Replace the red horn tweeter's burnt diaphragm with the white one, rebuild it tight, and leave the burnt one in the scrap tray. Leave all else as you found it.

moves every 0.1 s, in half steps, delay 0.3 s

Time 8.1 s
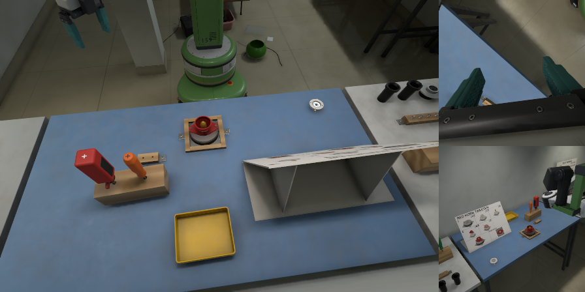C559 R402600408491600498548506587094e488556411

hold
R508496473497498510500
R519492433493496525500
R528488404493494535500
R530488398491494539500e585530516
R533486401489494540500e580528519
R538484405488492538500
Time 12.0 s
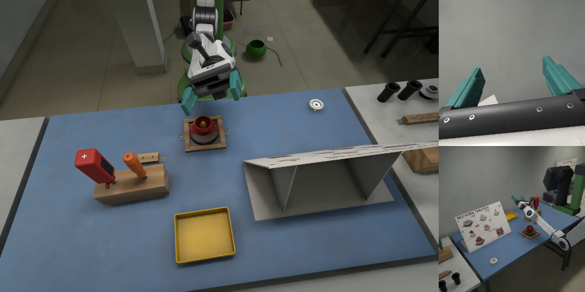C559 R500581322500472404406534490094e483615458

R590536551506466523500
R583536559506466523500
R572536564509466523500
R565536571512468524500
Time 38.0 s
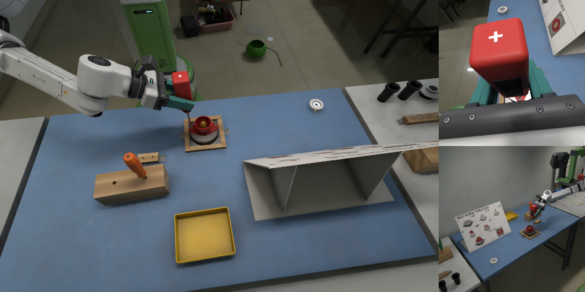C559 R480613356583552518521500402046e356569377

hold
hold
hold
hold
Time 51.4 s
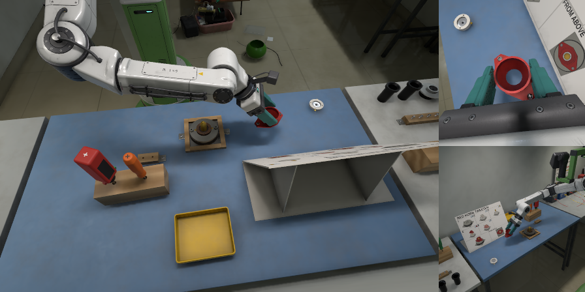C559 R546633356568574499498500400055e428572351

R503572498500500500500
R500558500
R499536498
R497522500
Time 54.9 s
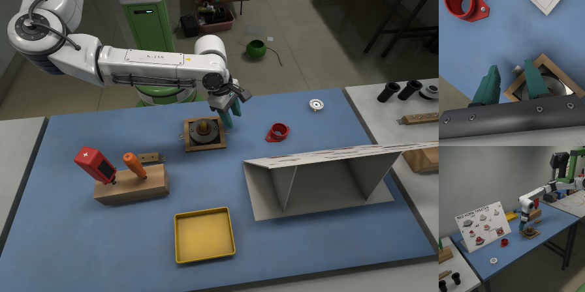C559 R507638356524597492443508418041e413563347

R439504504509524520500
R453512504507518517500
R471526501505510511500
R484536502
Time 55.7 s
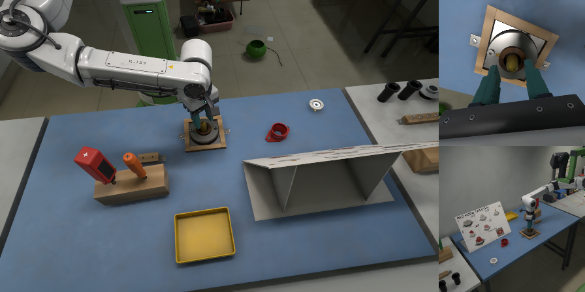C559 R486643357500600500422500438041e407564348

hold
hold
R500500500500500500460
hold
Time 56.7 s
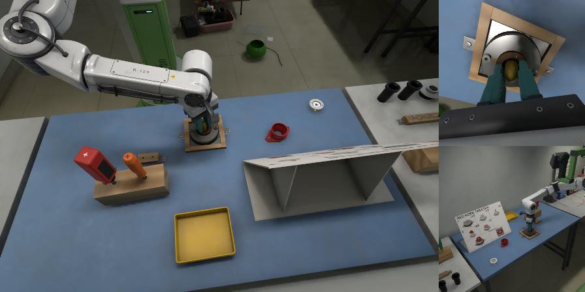C559 R486648357500600500422500437021e407566348

R500498500500478500500
R500498500500438500500
R500498500500406500500
R500498500499396498500
R500498500499396498500
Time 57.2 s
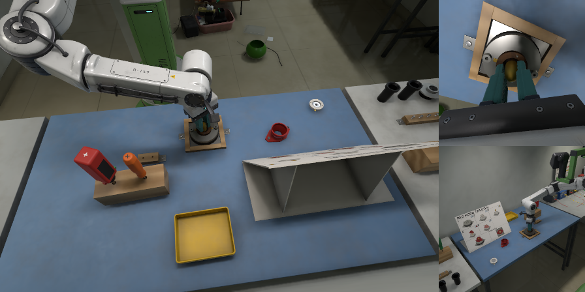C559 R486648357500600500430500429020e408564348

R500498500500396500500e511476492
R500498500500394500500
R500498500500394500500
R501498502500396500500
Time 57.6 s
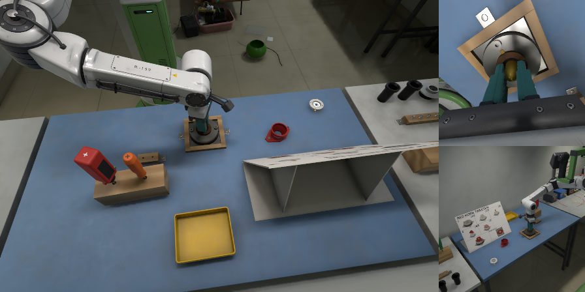C559 R486648356500600500496500400020e410558345

R501498502500396500500
R501498502500394500500
R501498502500394500500
R501498502500396500500
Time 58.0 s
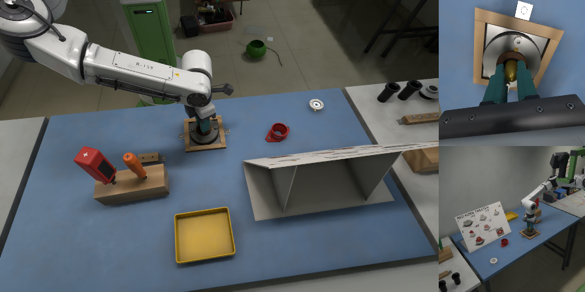C559 R486648356500600500566500425020e413552344

R501498502500396500500
R501498502500396500500
R501498502500394500500e506490498
R501498502500394500500
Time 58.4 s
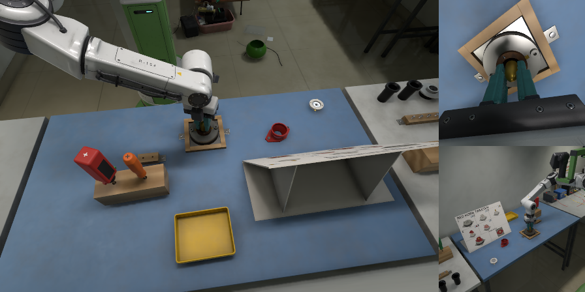C559 R486648356500600500600500492020e416548343

R501498502500396500500
R501498502500396500500
R500498500500396500500
R500498500500418500500
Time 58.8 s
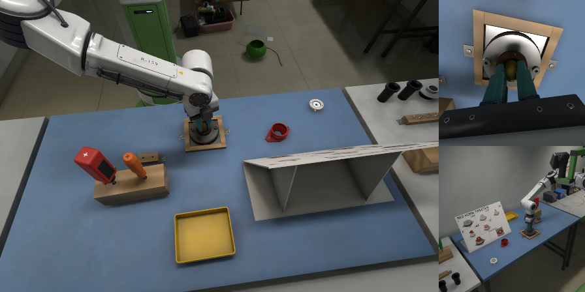C559 R487648356500600500583500556020e417546342

R500498500500458500500
hold
hold
R500498500500500500510
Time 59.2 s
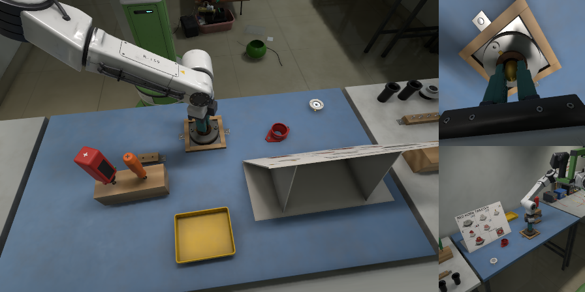C559 R487648356500600500524500597020e420542342

R500498500500500500508
hold
hold
R498500501500508500500
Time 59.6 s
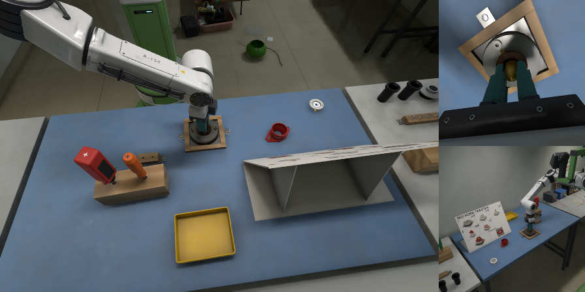C559 R487648356500600500522500598020e420542342

R498500501500546500500
R500500500500586500500
R500500500500608500500
R500500500500612500500
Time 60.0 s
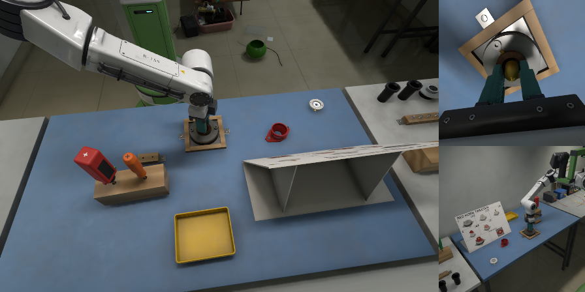C559 R487647356500600500535500594028e419543342

R500500500500612500500
R500500500500612500500
R500498500500612500500e483524504
R498498501500612500500
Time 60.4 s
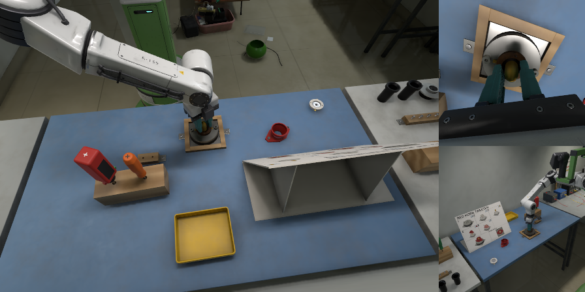C559 R487648356500600500587500550028e418545342

R500500500500612500500
R501500502500612500500
R500500500500612500500
R498500501500612500500
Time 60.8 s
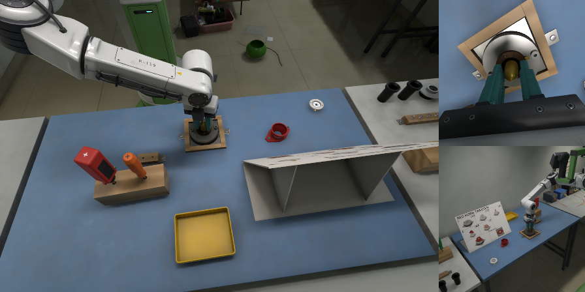C559 R486648356500600500592500461028e414550343

R500500500500612500500
R501498502498612501500e484530509
R500500500498612501500
R500500500500612500500
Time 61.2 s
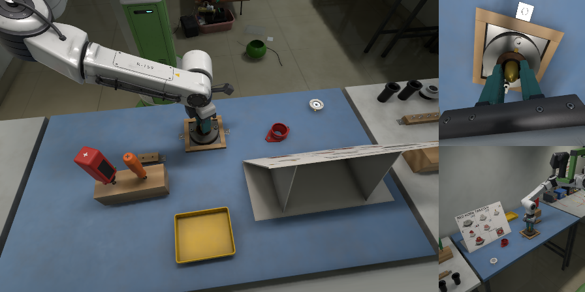C559 R487648356500600501535501406028e412555344

R500500500500612500500
R498500501498612501500
R500498500498612501500
R500498500500612500500e487538516
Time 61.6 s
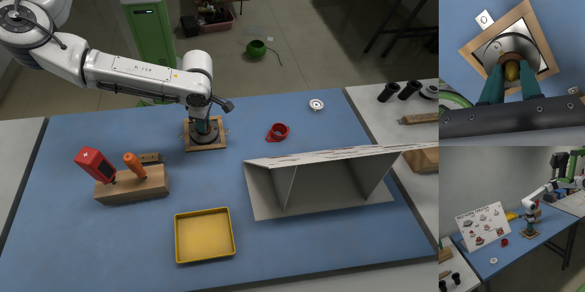C559 R487648356500600501465501406028e410560346

R501500502500612500500
R500500500498612501500
R500500500498612501500
R500500500500612500500
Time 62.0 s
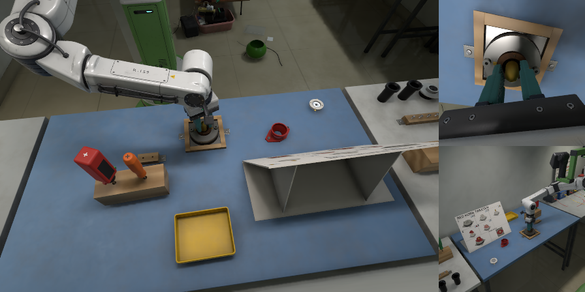C559 R486647356500600500404500471028e406569350

R500500500500612500500e490546527
R501498502500612500500
R500500503500612500500
R500500500498604501500
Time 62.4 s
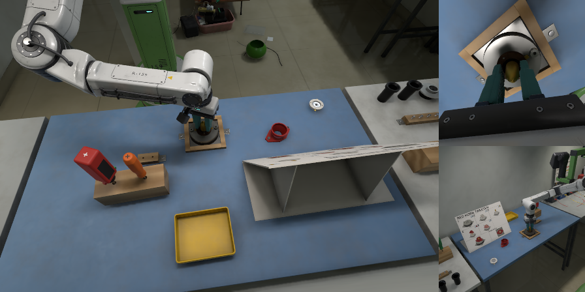C559 R486648356500600500413500550028e404578355

R500500500498566501500
R500498500500526500500
R500498500500504500500
R500500500
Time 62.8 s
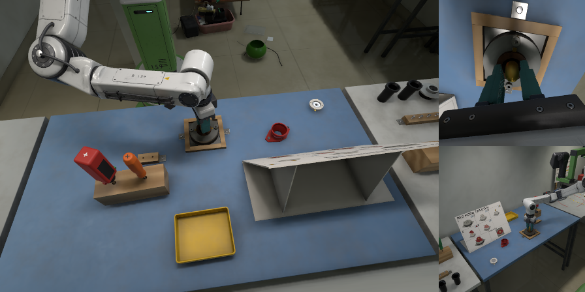C559 R487648356500600500462500593028e404585359

R500500500500498500472
hold
hold
hold
hold
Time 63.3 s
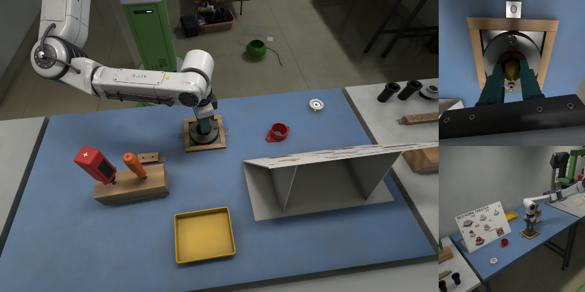C559 R486648356500600500466500594028e404586360

R500500500
R500500500500494500500
R500500500500456500500
R500500500500416500500
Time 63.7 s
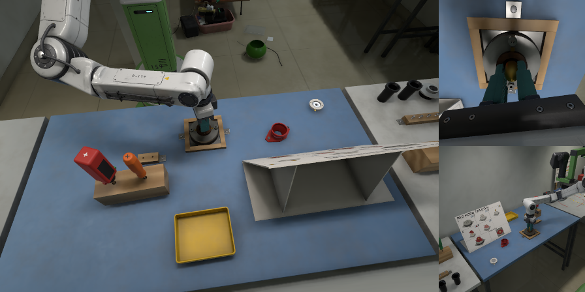C559 R486647356500600500466500594020e404586360

R500500500500396500500
R500500500500390500500
R500500500500390500500
R500500500500390500500
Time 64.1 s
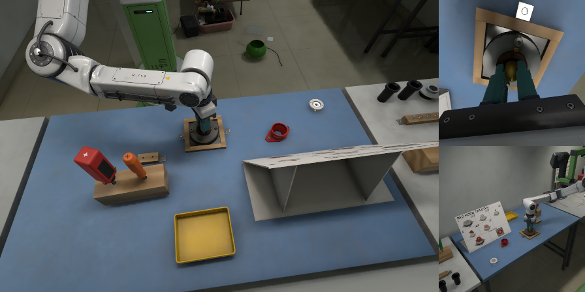C559 R486647356500600500440500580020e404582357

R500500500500392500500
R500500500500392500500
R500500500500390500500e508468484
R500500500500390500500
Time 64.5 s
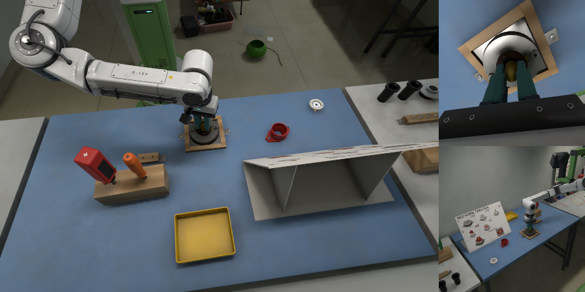C559 R486647356500600500400500502020e406571351

R500500500500390500500
R500500500500390500500
R500500500500392500500
R500500500502392499500
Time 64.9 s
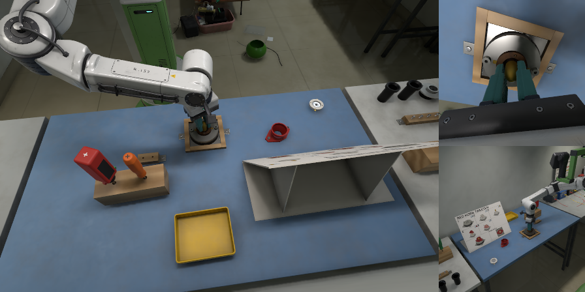C559 R486647356500600500428500430020e408563347

R500500500502390499500
R501500502500390500500
R501500502500390500500e511482495
R501500502500392500500
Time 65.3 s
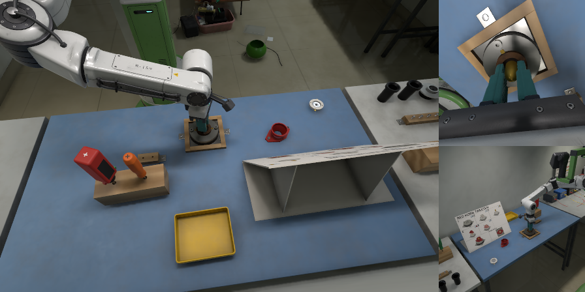C559 R486647356500600500499500400020e411556345

R500500500500392500500
R500500500500390500500
R501500502500390500500
R501500502500390500500
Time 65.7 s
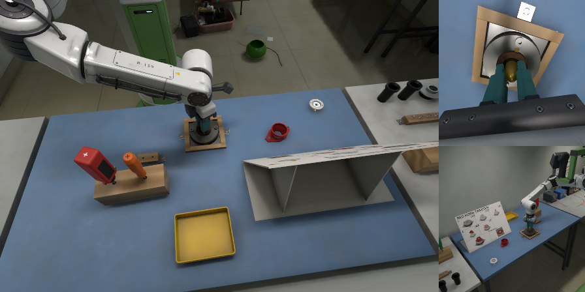C559 R486647356500600500571500429020e414552344

R501500502500390500500
R500500500500390500500
R500500500500392500500
R500500500501392502500e509490499
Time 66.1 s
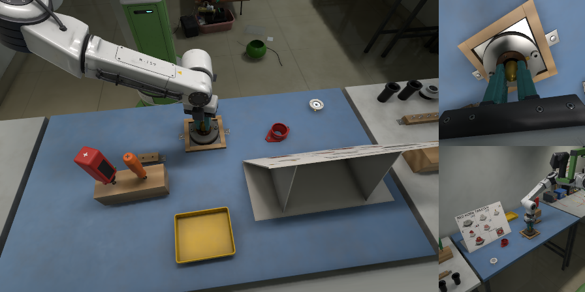C559 R486647356500600500600500502020e417547343

R500500500501390502500
R500500500500398500500
R500500500500434500500
hold
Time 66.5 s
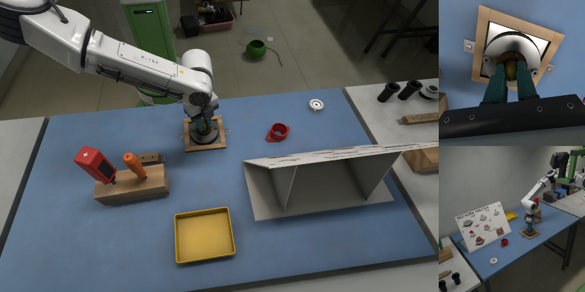C559 R486647356500600500569500572020e419544342

hold
R500500500500500500500
R500500500500500500510
R500500500500500500508
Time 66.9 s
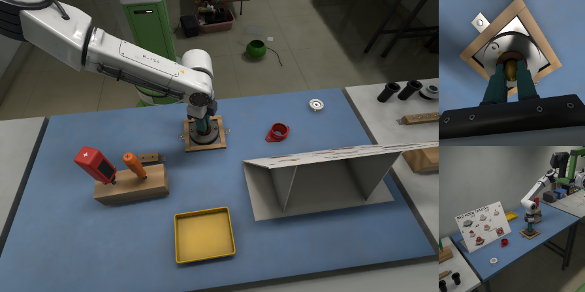C559 R486647356500600500536500593020e419542342

hold
hold
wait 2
R500498500500508500500
R500498500500544500500
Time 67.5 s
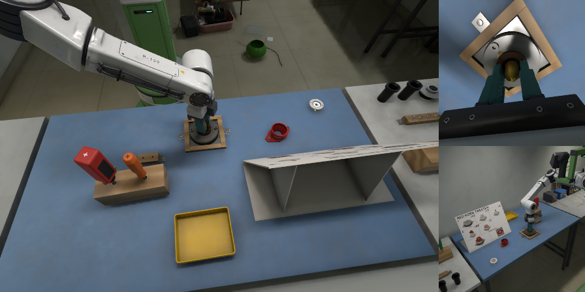C559 R487647356500600500536500593028e419543342

R500500500500584500500
R500500500500604500500
R500500503500610500500
R500500503500610500500
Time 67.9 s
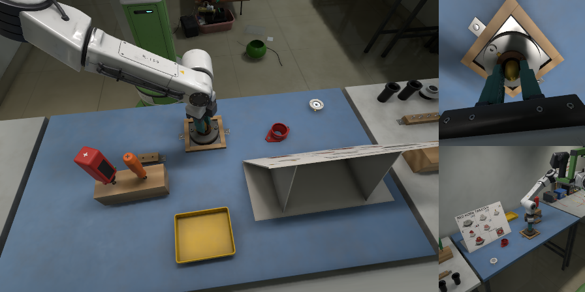C559 R487647356500600500555500584028e419543342

R500500500500610500500
R500498500500610500500e486526505
R500498500500610500500
R500500500500608500500
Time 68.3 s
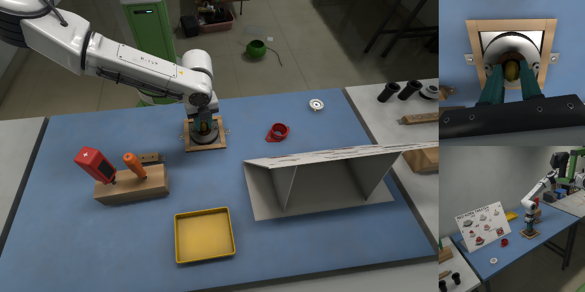C559 R487647356500600500600500510028e417547343

R500500500500608500500
R500500500498610501500
R498500501498610501500
R501500502500610500500
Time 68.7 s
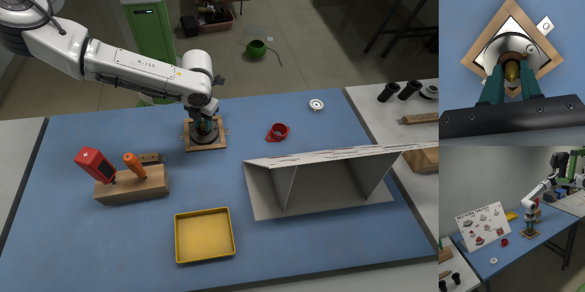C559 R487647356500600501583500444028e414551343

R500498500500608500500e484530509
R500500500500608500500
R500500500500610500500
R500500500498610501500
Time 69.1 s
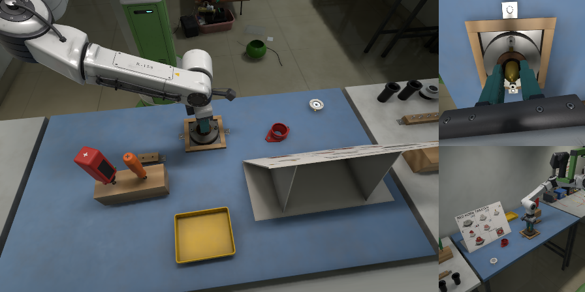C559 R487647356500600500508500400028e411557345

R500500500498610501500
R500498500500608500500
R500498500500608500500e487538516
R500500500498610501500
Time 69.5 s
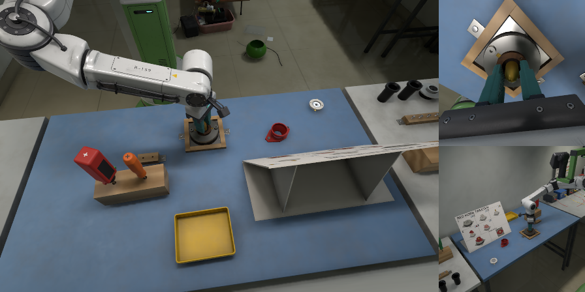C559 R487647356500600500442500419028e409561347

R501500502498610501500
R500500503500610500500
R498500501500610500500
R500500500500608500500
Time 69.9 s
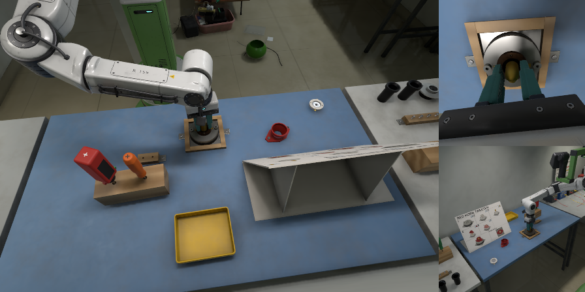C559 R487647356500600500400500495028e406571351

R501500502500608500500
R500500500498610501500e495546528
R500498500498602501500
R500498500500564500500
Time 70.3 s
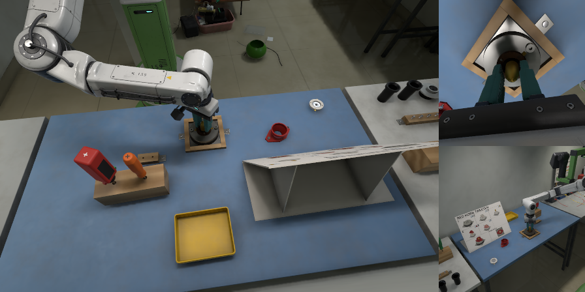C559 R487647356500600501426500568028e404579355

R500500500500524500500
hold
R501500502500500500500
hold
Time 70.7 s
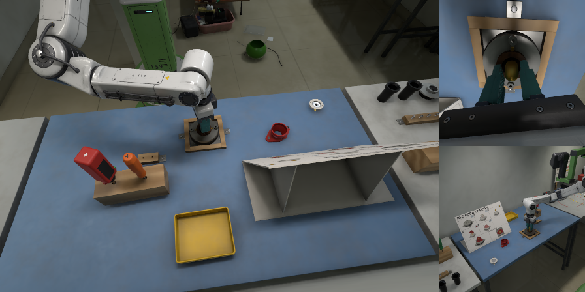C559 R486647356500600500467500594028e404585359

R500498500500500500472
hold
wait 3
R500500500
R500500500500492500500
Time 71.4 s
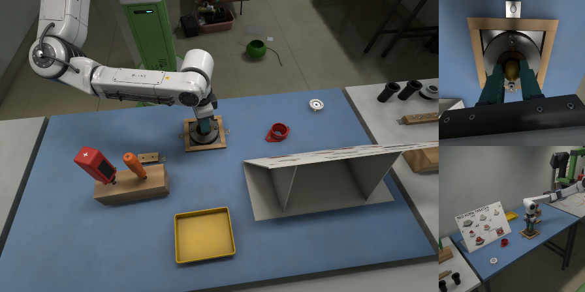C559 R487647356500600500467500594020e404585359

R500500500500456500500
R500500500500416500500
R500500500500394500500
R500500500500390500500
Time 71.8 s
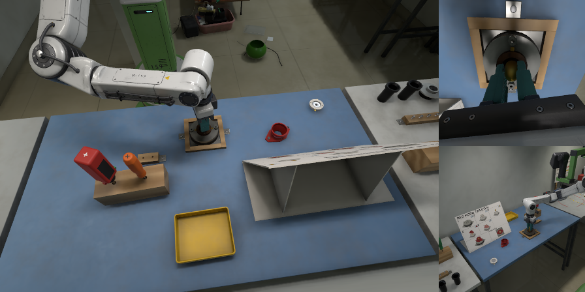C559 R487647356500600500462500592019e404583358

R500500500500390500500
R500500500500390500500
R500500500500392500500
R500500500500392500500
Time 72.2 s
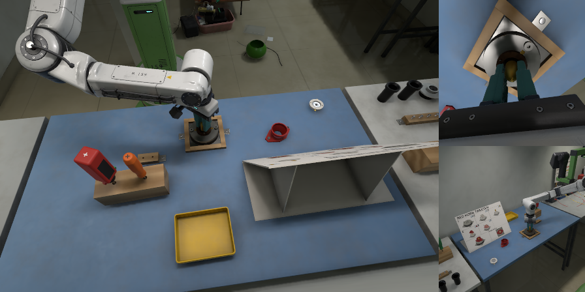C559 R486647356500600500409500541019e405574352

R500500500500390500500
R500500500500390500500
R502500499500390500500e509472489
R502500499500390500500
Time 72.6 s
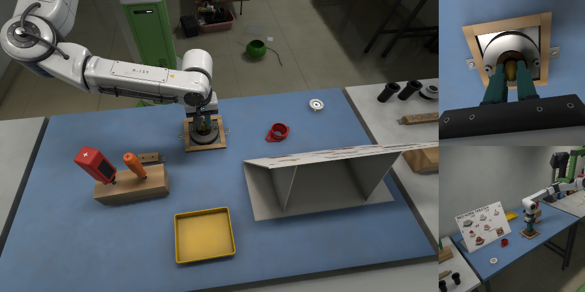C559 R486647356500600500407500464019e407566348

R502500499500390500500
R502500499500392500500
R502500499500392500500
R503500500500390500500
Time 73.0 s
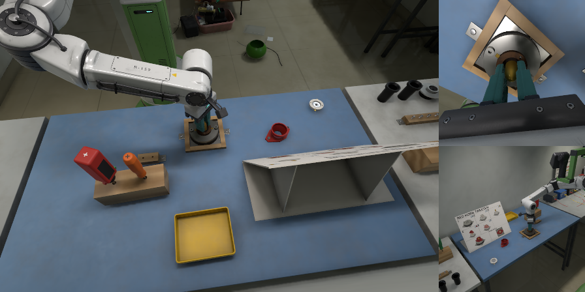C559 R486647356500600500461500408019e410559346

R501500502502390499500
R501500502502390499500
R501500502500390500500
R501500502500390500500e509484496
